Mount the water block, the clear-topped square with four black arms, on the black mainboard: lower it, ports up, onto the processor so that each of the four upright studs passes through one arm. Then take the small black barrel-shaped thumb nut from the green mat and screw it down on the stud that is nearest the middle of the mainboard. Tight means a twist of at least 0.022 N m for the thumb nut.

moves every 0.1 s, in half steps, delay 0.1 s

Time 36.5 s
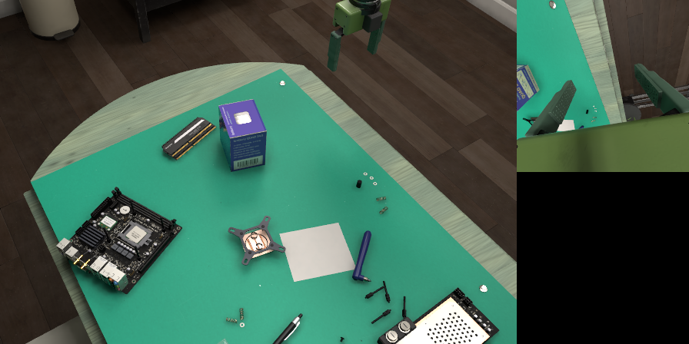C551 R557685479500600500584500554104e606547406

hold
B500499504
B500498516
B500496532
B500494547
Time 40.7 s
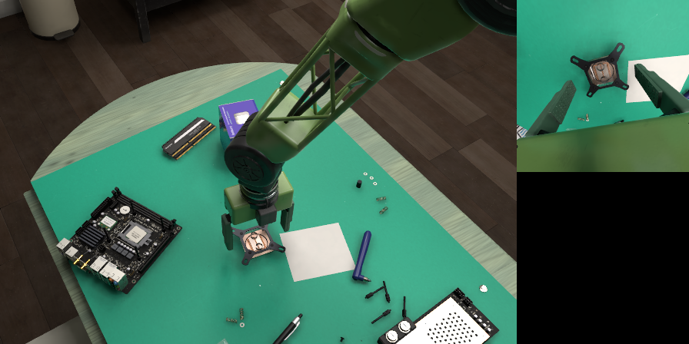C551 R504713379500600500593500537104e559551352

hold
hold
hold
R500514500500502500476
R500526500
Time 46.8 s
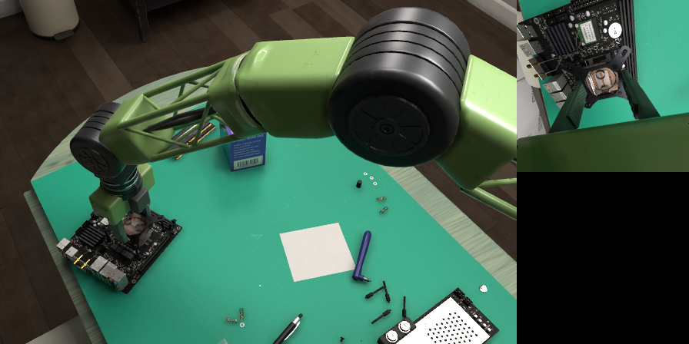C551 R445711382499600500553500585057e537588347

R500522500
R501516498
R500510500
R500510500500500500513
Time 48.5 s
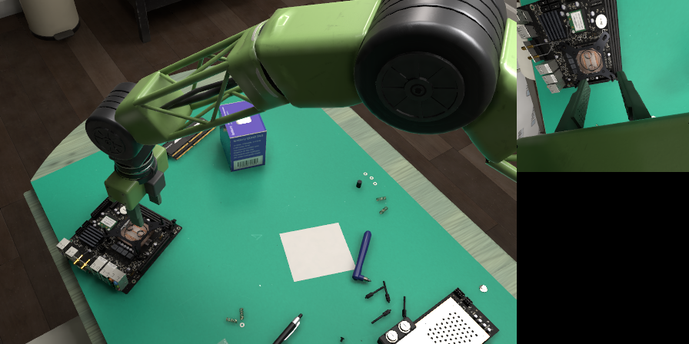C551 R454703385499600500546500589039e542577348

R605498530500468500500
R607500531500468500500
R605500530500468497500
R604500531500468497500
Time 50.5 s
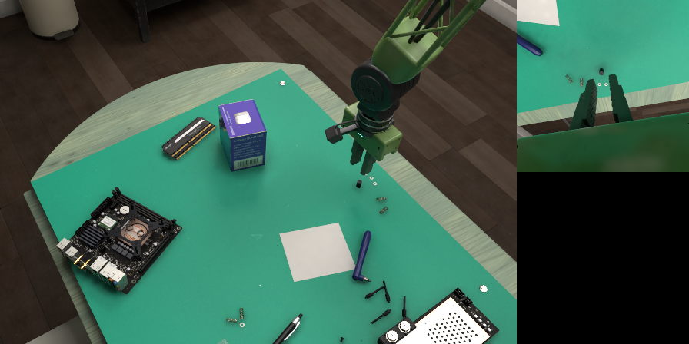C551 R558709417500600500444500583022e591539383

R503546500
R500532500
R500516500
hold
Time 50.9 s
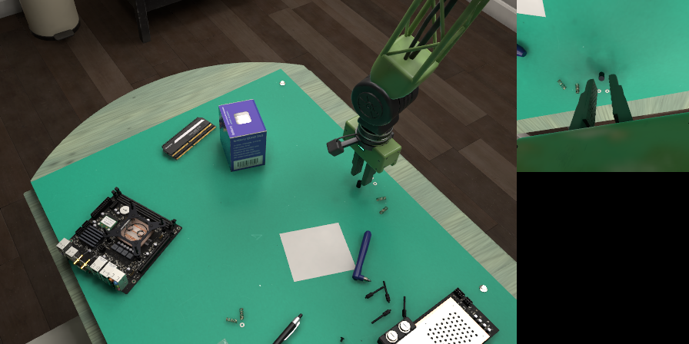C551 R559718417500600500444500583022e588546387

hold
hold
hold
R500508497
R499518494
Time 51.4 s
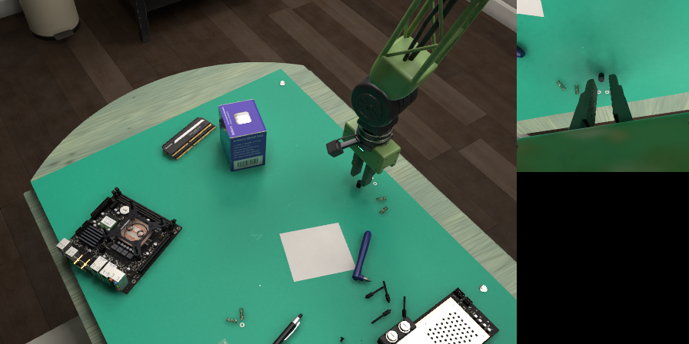C551 R559718417500600500444500583022e588546388

R498522496
R498518499
R500512500
R500510500
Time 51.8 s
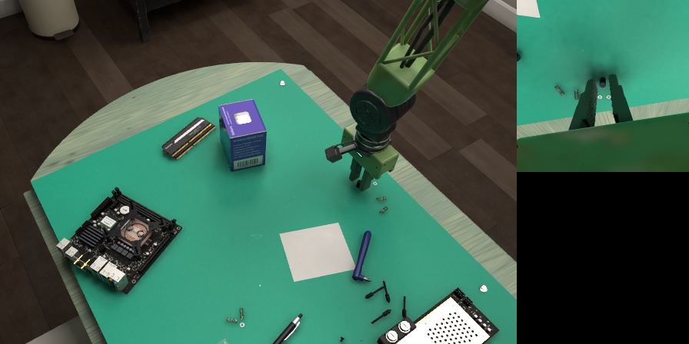C551 R558721416500600500444500583022e586549389

hold
hold
R500500500500498500486
hold
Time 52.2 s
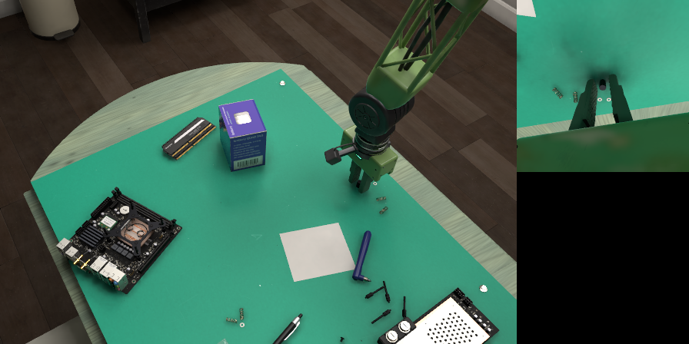C551 R558723416500600500444500583022e586550389

R500500500
hold
hold
hold
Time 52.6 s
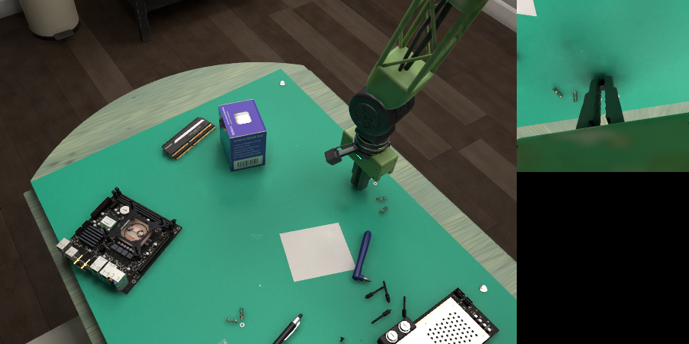C551 R558723416500600500443500582010e586550389

hold
hold
R500474500
R498448499500498500500
R495428496500486500500
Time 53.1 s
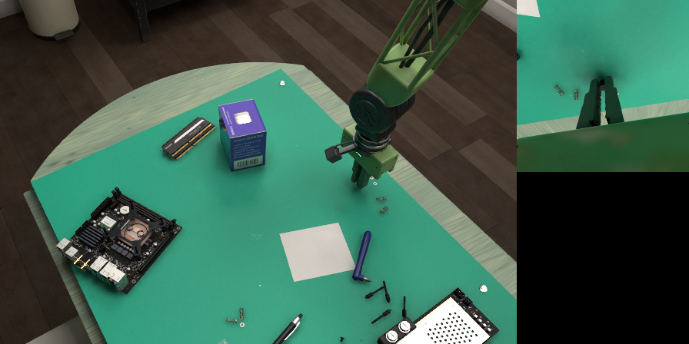C551 R558719416500600500443500582009e586549388

R485426496500474500500
R467436490498468499500
R448454486498464499500
R430480483500462500500
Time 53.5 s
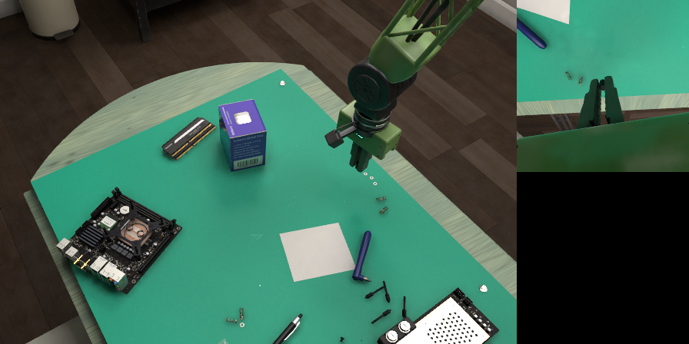C551 R553705414500600500429500570009e590538381

R423490479500462500500
R420498477500464500500
R420502477500462500500
R421500478500462500500
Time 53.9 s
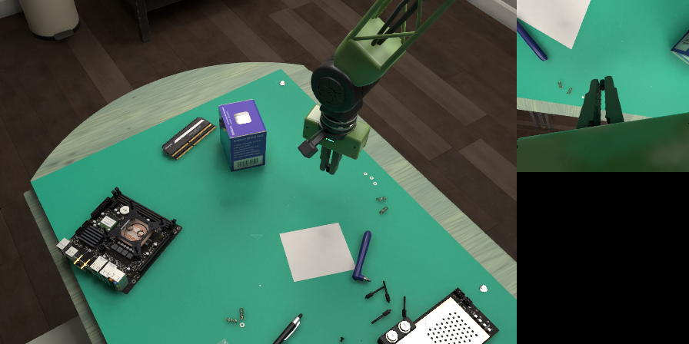C551 R537703410501600500412501548009e583539374

R421500478500462500500
R420502480499462502500
R420500477500462503500
R420500477500462500500
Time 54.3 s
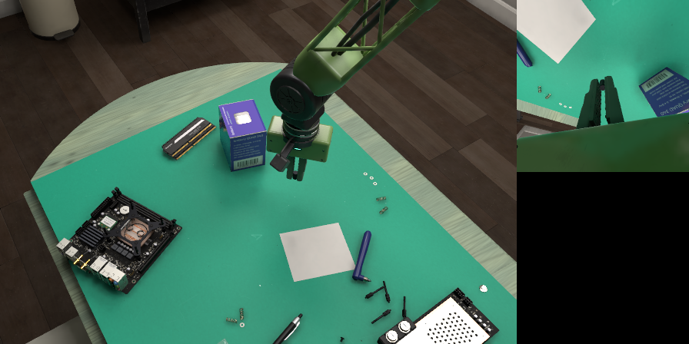C551 R520703405501600500402501521009e575544369

R420500477500462500500
R420502480499462502500
R421500478500464503500
R420500477502464501500
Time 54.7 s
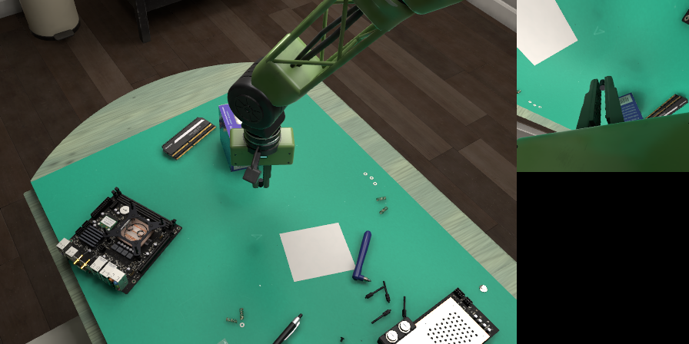C551 R503703400500600500400500493009e566549363

R420500477500462500500
R421500478500462500500
R421502478500462500500
R420500477499462502500
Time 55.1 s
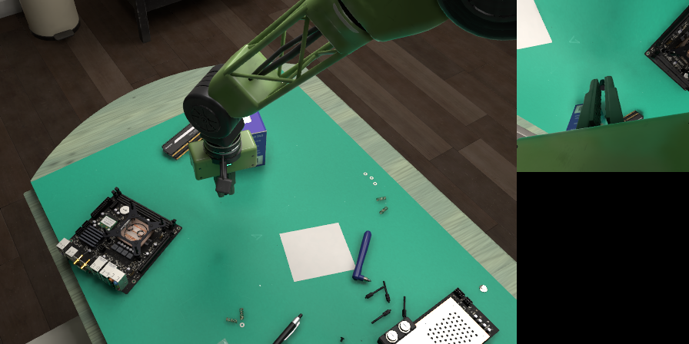C551 R486703395501600500406501466009e558556358

R420502477499462502500
R420500480502462501500
R420500477502462501500
R421500478499464502500
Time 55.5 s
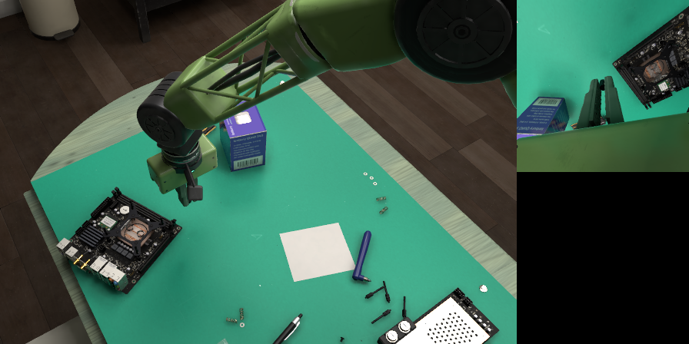C551 R469703390501600500420501440009e551565353

R421502478499464502500
R420502477500462500500
R418500478500464500500
R414500478500474503500
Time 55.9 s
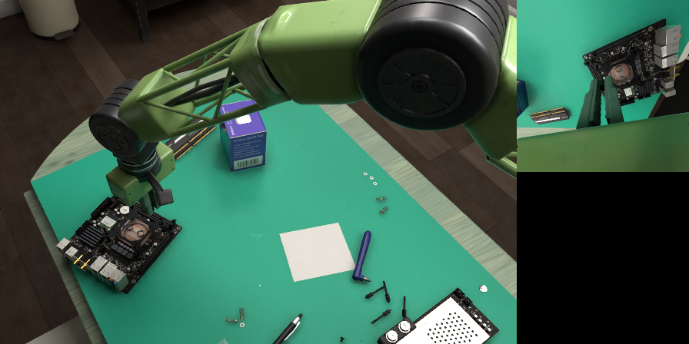C551 R452703385501600500439500421009e543576349

R412502476500484503500
R424508478
R442514484
R466522492
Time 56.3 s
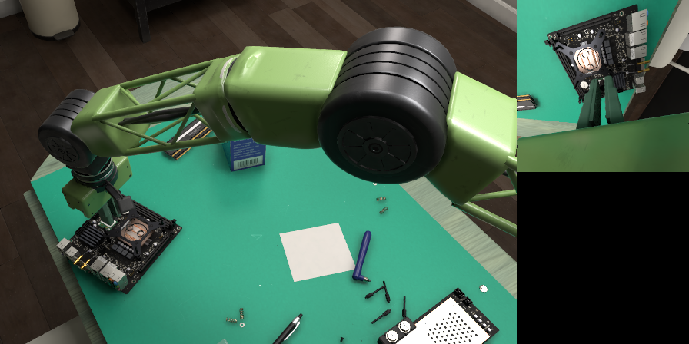C551 R435704380500600500448500415009e535592344

R485528496
R496520499
hold
R500500500
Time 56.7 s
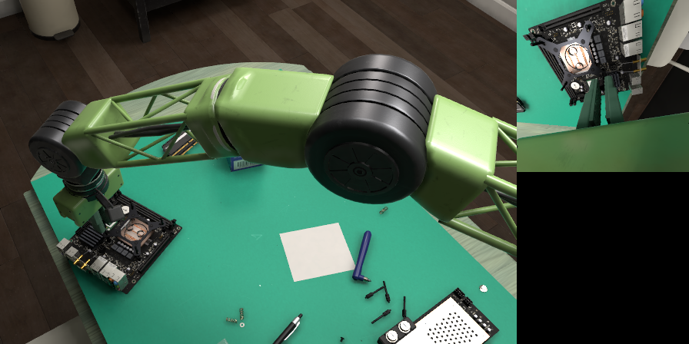C551 R432708379500600500447500415009e532600344

hold
hold
R500498500
hold
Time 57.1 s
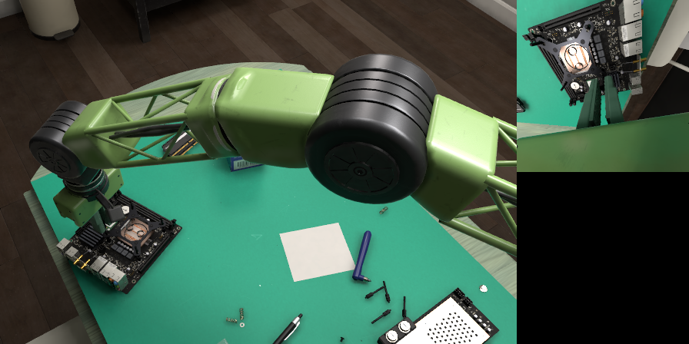C551 R432708379500600500447500415009e532600344

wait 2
R500502500
R500506500
R500506500
R500506500
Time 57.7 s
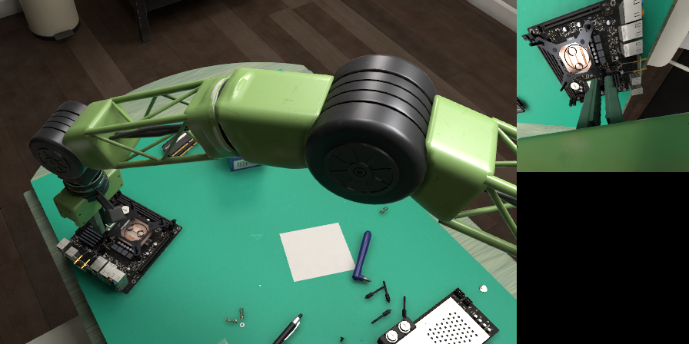C551 R432709379500600500447500415009e532600344

R500506500
R500506500
hold
R500500500
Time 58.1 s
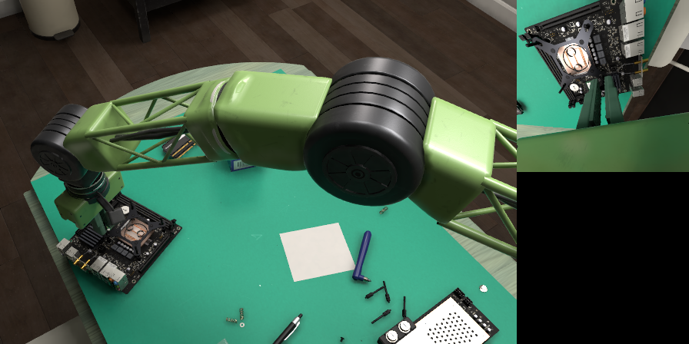C551 R432710379500600500447500415009e532601344

hold
hold
R500502500500514500500
R500502500500530500500
R500502500500552500500
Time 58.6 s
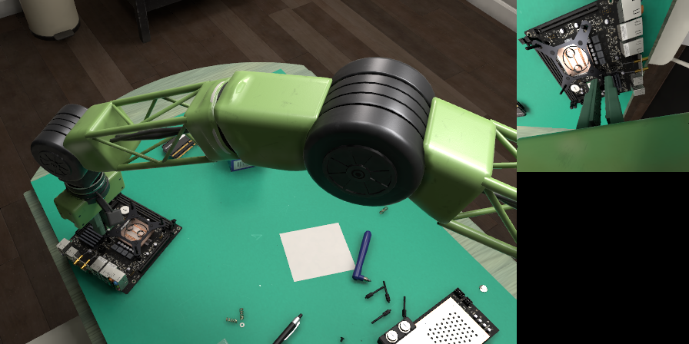C551 R432710379500600500442500419009e532601344

R500502500500572500500
R500502500500582500500
R500502500500584500500
R500502500498584499500
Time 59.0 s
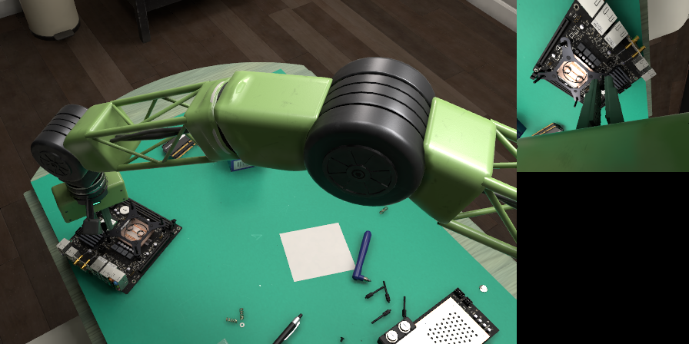C551 R432710379500600500409500459009e532601344

R500502500498584499500
R500502500500584500500
R500502500501584498500
R500502500501584498500
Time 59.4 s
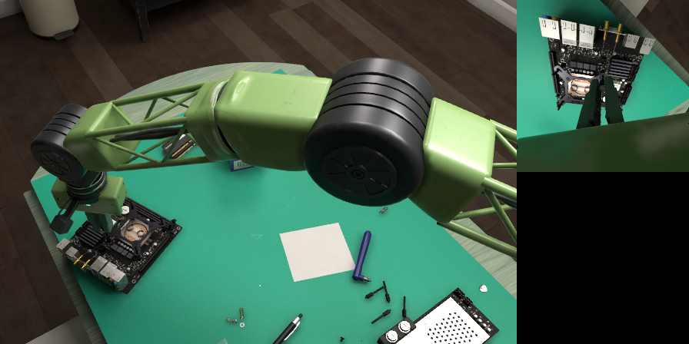C551 R432710379500600500402500520009e532601344

R500502500500584500500
R501502498500584500500
R501502498500584500500
R500502500500582500500
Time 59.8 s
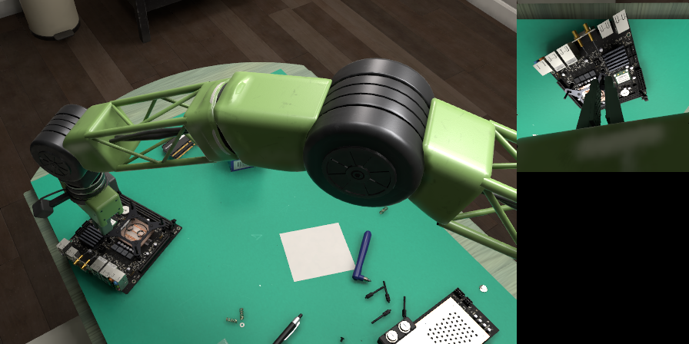C551 R432710379500600500432500573009e532602344

R500502500500582500500
R501502498498584499500
R501502498498584499500
R500502500500584500500
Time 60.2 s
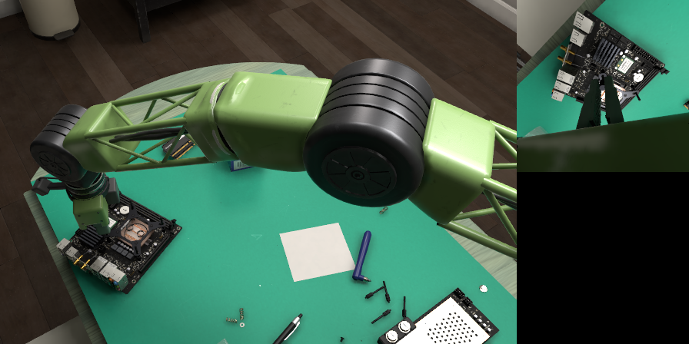C551 R432710379500600500487500599009e532602344

R500502500500584500500
R501502498500584500500
R501502498500584500500
R501502498500584500500
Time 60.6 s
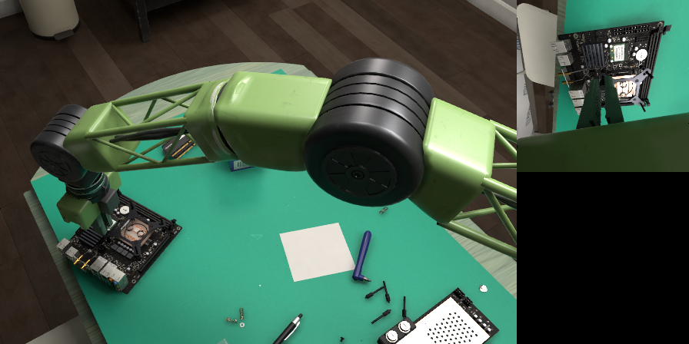C551 R432710379500600500547500588009e532601344

R500502500498584499500
R500502500498584499500
R501502498500584500500
R501502498500584500500
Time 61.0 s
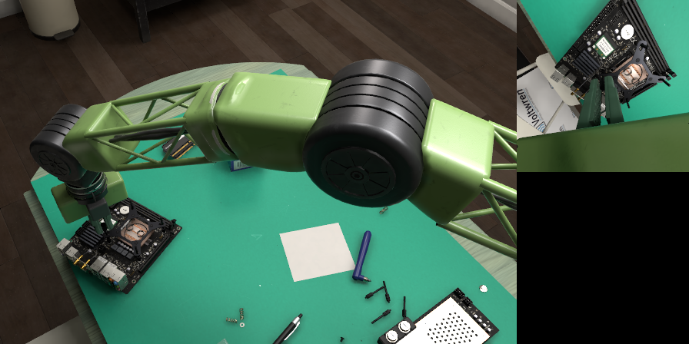C551 R432710380500600500589500545009e532602344

R500502500500582500500
R500502500500582500500
R501502498500584500500
R501500498500584500500
